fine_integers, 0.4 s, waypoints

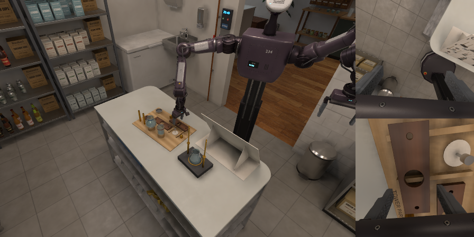R 338 -464 56, -4 -13 -99, 96 -27 0, 76. L 482 393 535, 0 0 -100, 0 -100 0, 110. Base. Camera 1386 108 1087, -67 -37 -65, -48 88 0
33768,-46358,5571,24359,18392,-1691,7647,48200,39316,53491,-31411,4,27,11000,0,0,0

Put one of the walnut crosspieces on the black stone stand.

33806,-46189,3475,24361,18390,-1694,7647,48209,39339,53475,-31426,5,34,11000,3,5,5
